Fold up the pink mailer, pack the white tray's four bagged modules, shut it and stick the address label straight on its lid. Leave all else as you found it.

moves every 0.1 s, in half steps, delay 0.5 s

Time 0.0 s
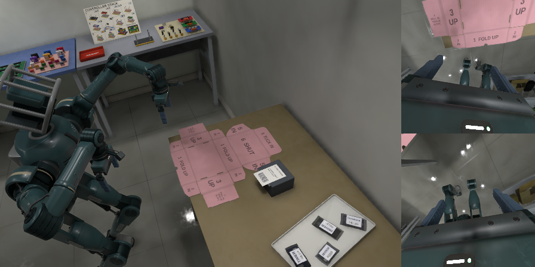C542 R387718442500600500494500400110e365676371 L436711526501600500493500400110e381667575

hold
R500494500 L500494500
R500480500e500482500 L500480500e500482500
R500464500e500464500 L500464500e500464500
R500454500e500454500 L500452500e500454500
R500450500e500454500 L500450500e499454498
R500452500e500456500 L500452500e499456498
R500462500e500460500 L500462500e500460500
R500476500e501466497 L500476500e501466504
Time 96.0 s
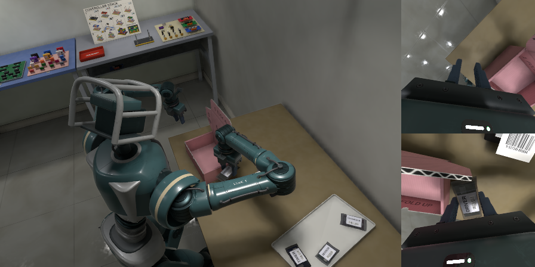C542 R496750468500600499569500428047e538687407 L443745553511598514578500438030e363690546

R460498592501516502500
R459500595502506499500
R458508597
R460520592e429512573
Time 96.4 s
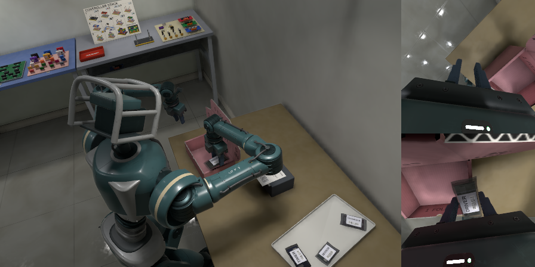C542 R486749485500600499547499412047e530686426 L443745553511598514578500438030e363690546

R471550568e446524553
R484580543
R496592520
R500588506
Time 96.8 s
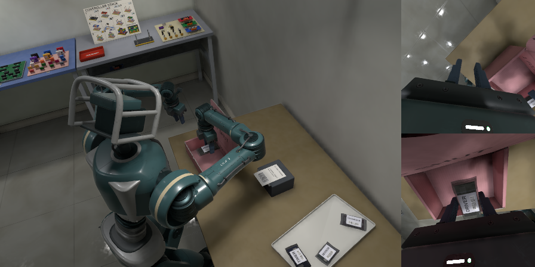C542 R477750506500600499540499408047e518688443 L443745553511598514578500438030e363690546

R502568499
R501546497500500500510
R502522499
hold
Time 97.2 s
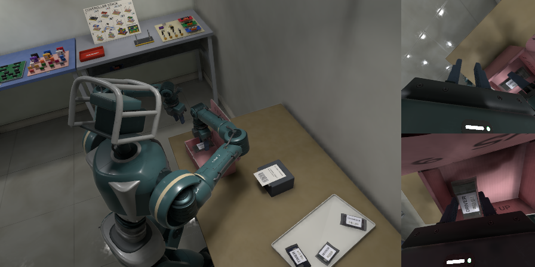C542 R473762516500600499540499408047e509693451 L443744553511598514578500438030e363690546

R500500500
hold
hold
hold
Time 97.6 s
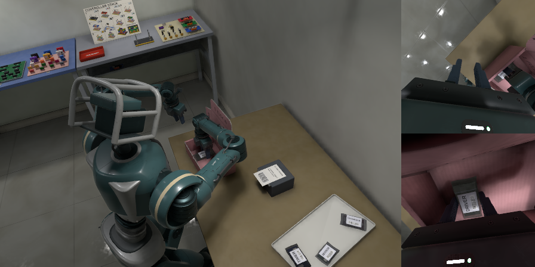C542 R473775516500600500540500408053e507702452 L443745553511598514578500438030e363690546

R500460500e509472495
R502418499e513450496
R503396495e517440493
R505400484500498500500e523446486
R519424454500494500500e545456463
R532454423500488500500e563472442
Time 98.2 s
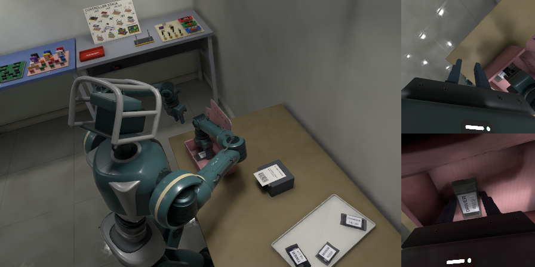C542 R473775516500600499540500408057e506703452 L443745553511598514578500438030e363690546

R539480404498480501500e569484428
R543498398498472501500e568492417
R544504396498466501500e564496410
R542504396500466500500e555498409
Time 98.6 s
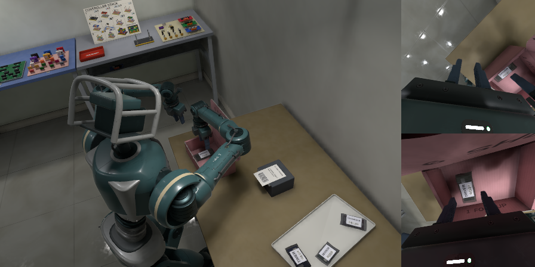C542 R475752512500600500542500409057e513689448 L443745553511598514578500438030e363689546

R542506394500466500500e549500403
R542506394497466499500e543502398
R544506396497466499500e534500395
R544506396498466501500
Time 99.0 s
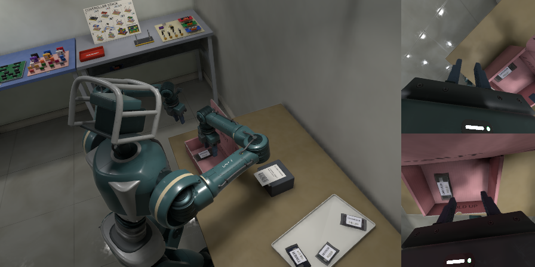C542 R482749493500600500555500417057e524687435 L443745553511598514578500438030e363690546

R542506394498466501500
R542504396498466501500
R544504396497466499500
R544504396499466498500
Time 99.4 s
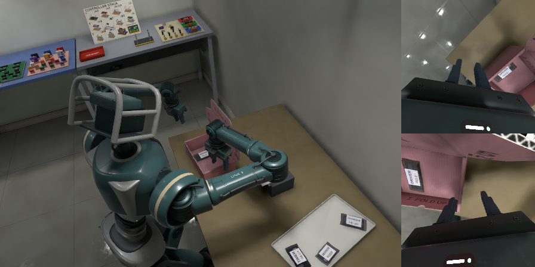C542 R492749471500600501575500433057e536686414 L443744553511598514578500438030e363689546

R549504398500466500500
R555504403498466501500
R565506408497466499500
R573506412499466498500
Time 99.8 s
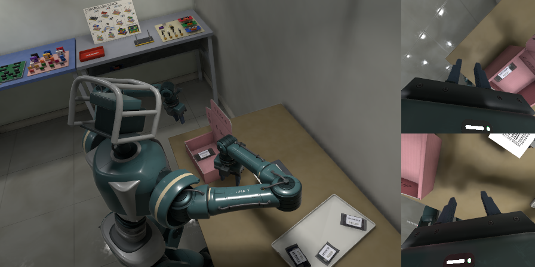C542 R501750449500600500589501454057e540687388 L443745553511598514578500438030e363690546

R576506415499466498500
R576508417497466499500
R577508419497466499500
R577506419499466498500e444508449
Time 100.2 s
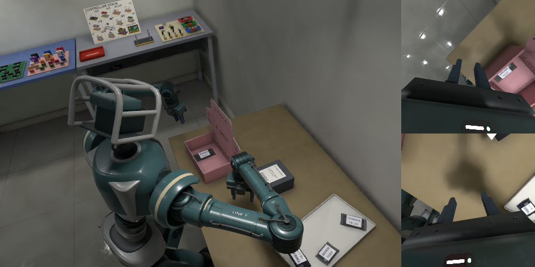C542 R512751427499600500598501478057e533689358 L443745553511598514578500438030e363690546

R577506419499466498500e449510459
R575506419499466498500e458510467
R571506425499468498500
R560506437497472499500
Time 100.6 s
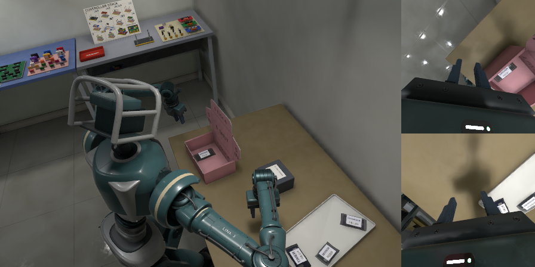C542 R528753409499600500600501503057e519691337 L443745553511598514578500438030e363690546

R535502464498482501500
R513500488500494500500
hold
hold
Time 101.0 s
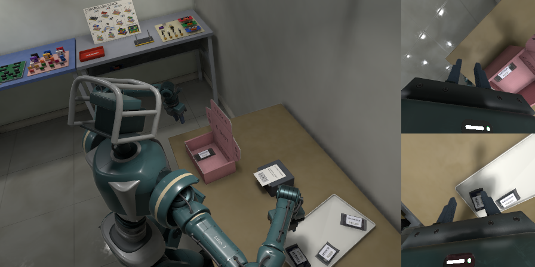C542 R544754391500600501596500527057e508693327 L443744553511598514578500438030e363690546

R505532496
R510562493
R510576493
R506572494
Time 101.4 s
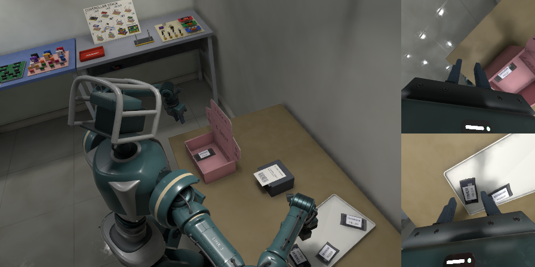C542 R551755385499600500593500537057e506693325 L443745553511598514578500438030e363690546

R505558496
R503542497499500498500
R500522500
hold
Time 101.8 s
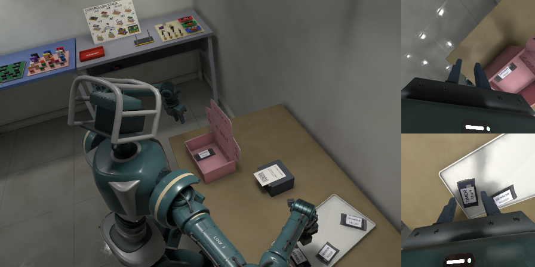C542 R552763384499600500593500537057e507693326 L443745553511598514578500438030e363690546

hold
R500498500500500500496
hold
R500500500500500500496
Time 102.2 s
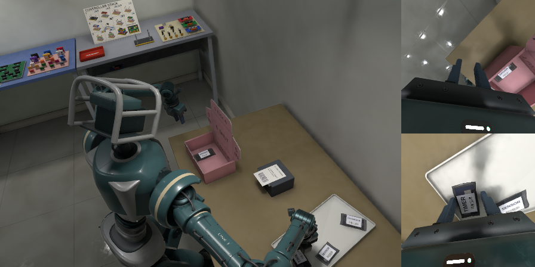C542 R553775383500600500593500537057e510692328 L443745553511598514578500438030e363690546

hold
R500500500500500500496
hold
R500500500500500500496
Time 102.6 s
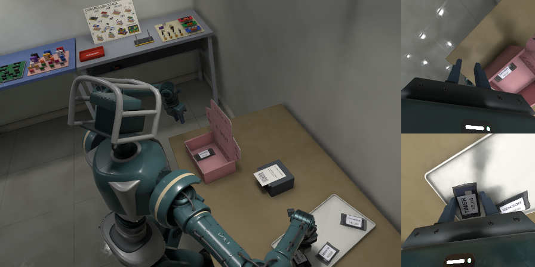C542 R553775383500600500593500537053e510692328 L443745553511598514578500438030e363690546

hold
R500500500500500500496
hold
hold
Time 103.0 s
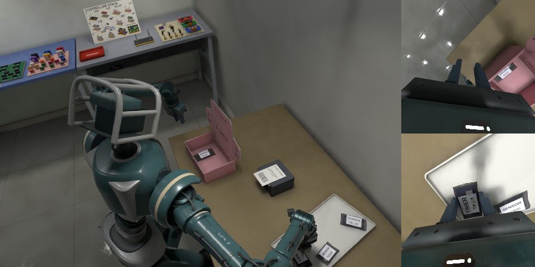C542 R553775383500600500593500537047e510692328 L443745553511598514578500438030e363690546

R498464501500504500500
R495430506500510500500e479508486
R483420526500520500500
R469430548501532502500
R457454568501536502500
R450476581501538502500
R445488585500538500500
R443492585500538500500
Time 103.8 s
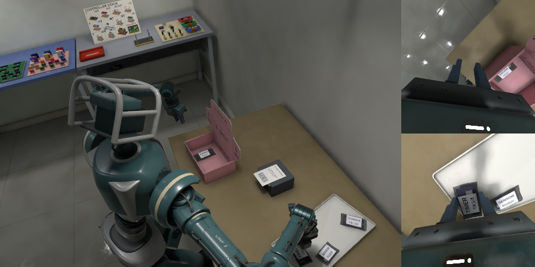C542 R551763385500600500596500529047e508693326 L443745553511598514578500438030e363690546

R443492585501538502500
R445492585503540501500
R445492585503540501500
R444490587501538502500e553486582 Le499500498
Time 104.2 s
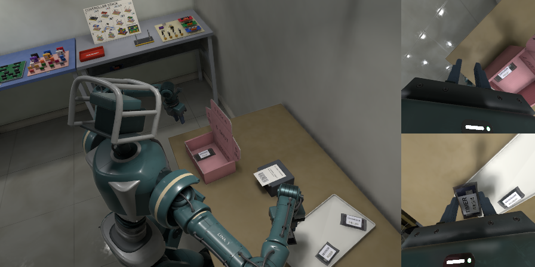C542 R543756399500600500600500505047e512692330 L443745553511598514578500438030e363690546

R444490587501538502500e550484591
R445492585500540500500e546484597
R445492583500540500500
R443490585501538502500
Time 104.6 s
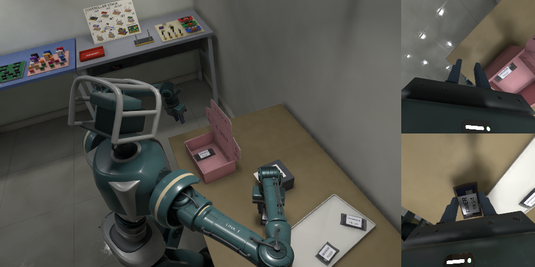C542 R529755420500600500596500474047e526691345 L443745553511598514578500438030e363690546

R444490587503538501500
R445490585503540501500
R445492585501540502500e505486608
R445492585500538500500e497488608 Le499494503
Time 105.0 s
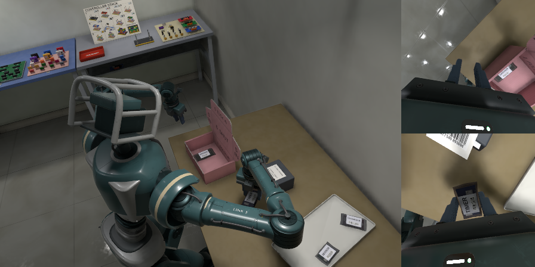C542 R518753436500600499587499450047e534688361 L443745553511598514578500438030e363690546

R448492586500538500500e488496609
R451494589503536501500e480494603
R454496592503530501500e471494601
R454498594500522500500
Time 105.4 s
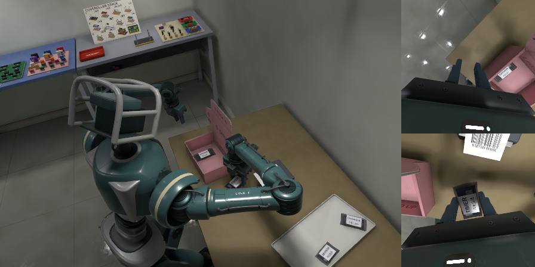C542 R505751457500600500566500425047e540686391 L443745553511598514578500438030e363691546

R457502596500512500500
R460514592
R469546573
R480580548
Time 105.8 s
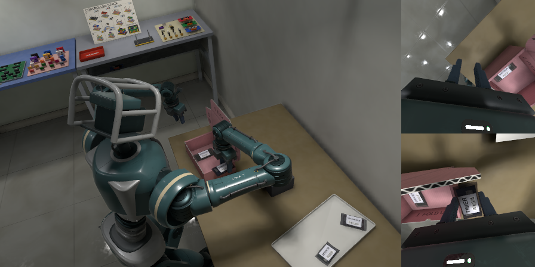C542 R494749476500600500545500411047e535685414 L443745553511598514578500438030e363690546

R492594521
R500590506e490544509
R502572499e496532501
R501548497502500499510
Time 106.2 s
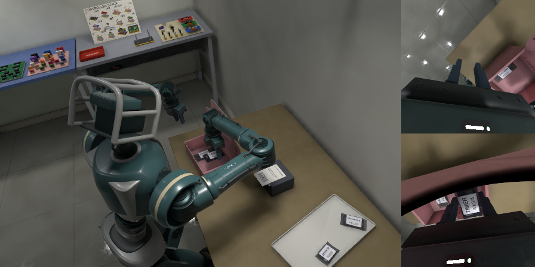C542 R486751493500600499540499408047e528686430 L443745553511598514578500438030e363689546

R502524499
hold
hold
R499500498
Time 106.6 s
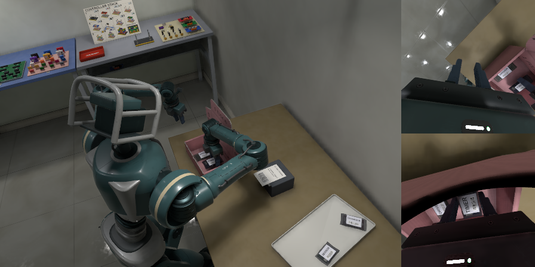C542 R484770498500600499540500408047e523696436 L443744553511598514578500438030e363689546

hold
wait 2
R500462500
R500422500
R501400497
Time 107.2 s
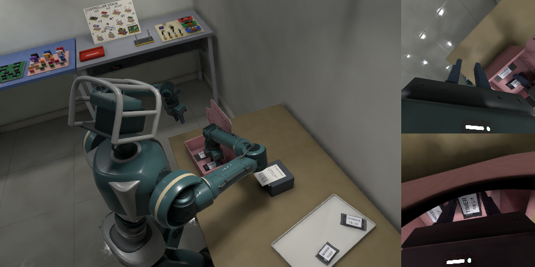C542 R484775497500600500540500408057e523699437 L443745553511598514578500438030e363690546

R505402488498500501507e512442484
R519422460
R533450431499504498500
R542478413501510496500
R546496406500514494500
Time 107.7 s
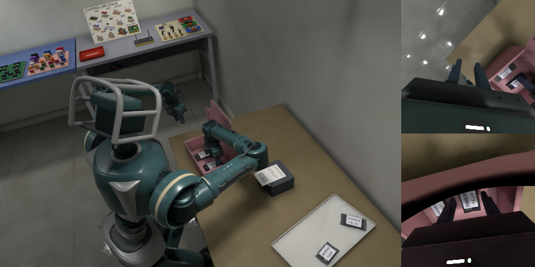C542 R484764497500600500540500408057e525693435 L443745553511598514578500438030e363690546

R544504402498516494500
R544506402498516494500e527490407
R545506404498516492500
R547504403499516492500
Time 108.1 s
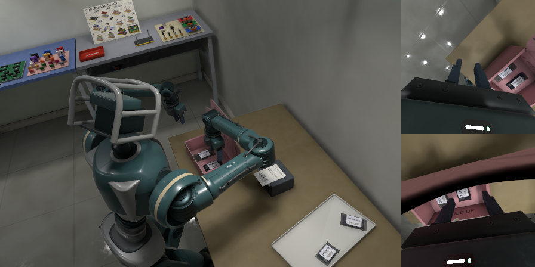C542 R489749487501600500538500408064e532685423 L443745553511598514578500438030e363689546

R552504406499516492500
R560506412498516492500
R574506428498516492500
R587506445499516492500
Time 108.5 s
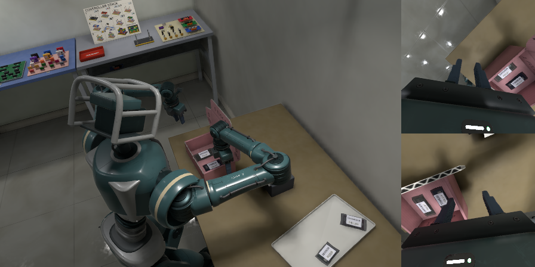C542 R498750469505600500528499404064e537684408 L443745553511598514578500438030e363689546

R597504456499518492500e486502429
R602504463499518492500e486500442
R602504465499516492500e486504448
R602506465499516492500e487508458
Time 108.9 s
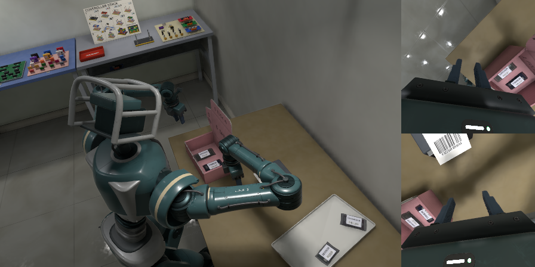C542 R511751446511599499515497401064e539685379 L443745553511598514578500438030e363689546

R602506465499516492500e488504470
R602506465499516492500
R602504465499516492500
R600504466499516492500
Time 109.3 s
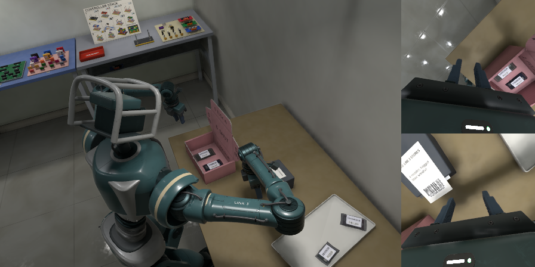C542 R529752438516599497504497400064e537686368 L443744553511598514578500438030e363689546

R600504466499516492500
R602504465501516491500
R602504465501516491500
R600504466499516492500e508498518
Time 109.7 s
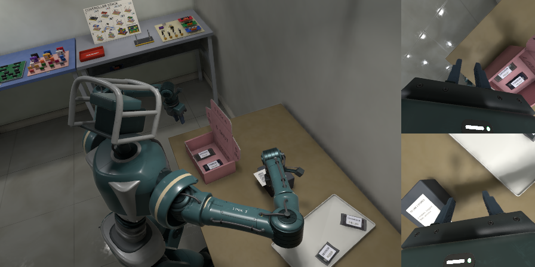C542 R551753431521598495491496400064e534687360 L443745553511598514578500438030e363690546

R601506468499516492500e510496526
R599506468499516492500e512502530
R591504469499516492500e509504529
R576502476500512494500e510504530
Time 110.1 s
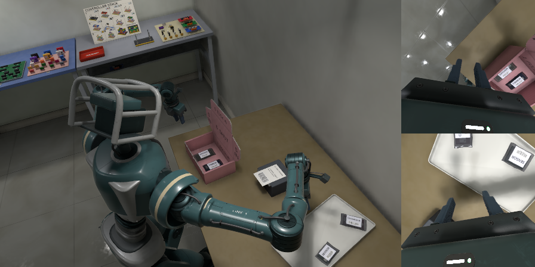C542 R576754422526596492478498403064e534689359 L443745553511598514578500438030e363690546

R546500485501506496500e507500521
R516500497
hold
hold
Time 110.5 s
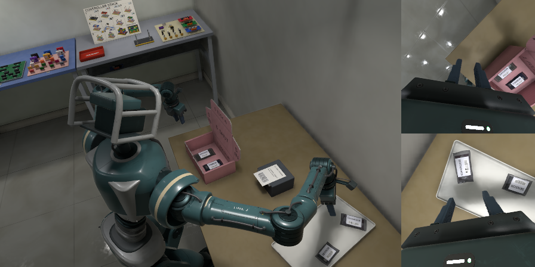C542 R598756415530595488466499406064e536689365 L443745553511598514578500438030e363689546

hold
hold
R517526493
R534552487
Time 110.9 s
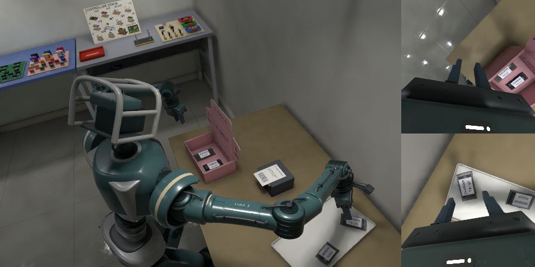C542 R606756412531594487462500408064e537689368 L443745553511598514578500438030e363689546

R536568487
R526566490
R515554493
R508540498
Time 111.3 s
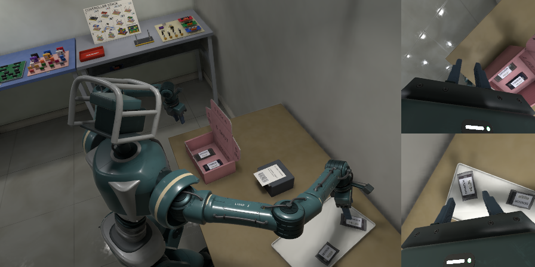C542 R606756412532594487462500408064e537689368 L443745553511598514578500438030e363689546

R503522501
hold
hold
R500500500500502500496
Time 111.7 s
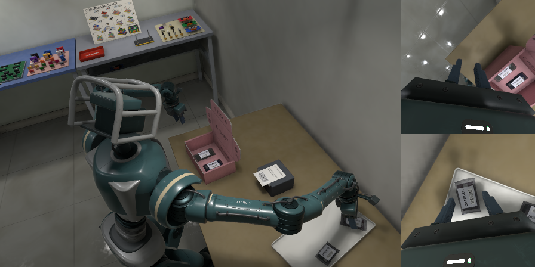C542 R613771409531594487462500408064e538696375 L443745553511598514578500438030e363689546

hold
R500500500500500500496
hold
R500500500500500500496
hold
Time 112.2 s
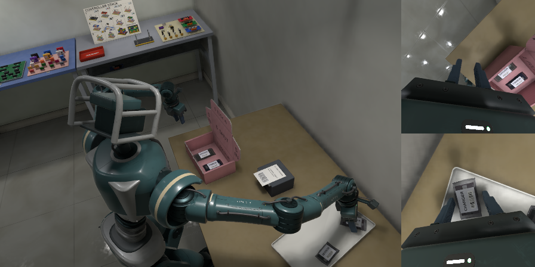C542 R613774409531594487462500408064e538697376 L443745553511598514578500438030e363689546

R500500500500500500496
hold
R500500500500500500496
hold
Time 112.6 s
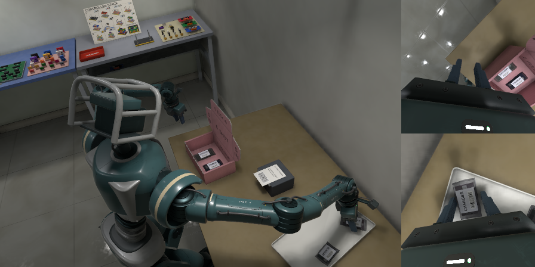C542 R613774409531594487461500408057e538697376 L443745553511598514578500438030e363689546

R500500500500500500496
hold
R500500500500500500505
hold
hold
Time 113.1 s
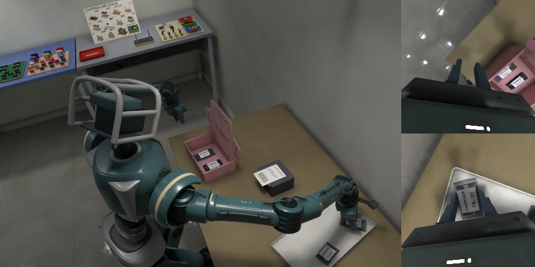C542 R613774409531594487461500408049e538697376 L443745553511598514578500438030e363689546

R496462501
R489426504500498500500
R462418514500492500500e491458452
R433436526500486500500e485466446
R412462534500482500500e483478447
R401482540500482500500
R396492542499484503500
R394494542499484503500
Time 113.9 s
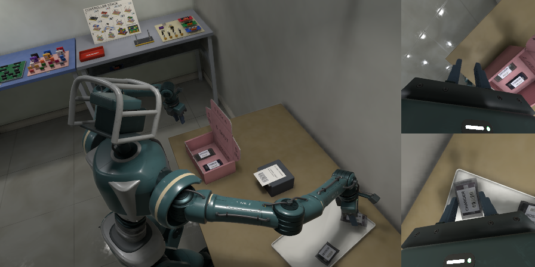C542 R610762411532594488464500407049e537692370 L443744553511598514578500438030e363689546

R396496542501482502500
R396496542501482502500
R394496542501484502500e500496500
R394496544500484500500e504492513
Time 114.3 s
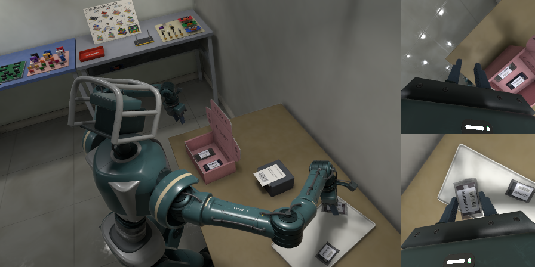C542 R589756419534594492476500403049e534689360 L443745553511598514578500438030e363690546

R396494544500482500500
R396494542499482503500
R396492542499484503500
R396494542500484500500
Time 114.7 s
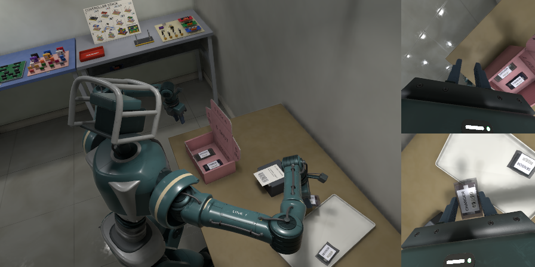C542 R567755428534594496489500401049e533689358 L443744553511598514578500438030e363689546

R396494542500482500500e517490560
R396494542501482502500e516490570
R396494544501484502500e515490586
R397494545501484502500e511492595
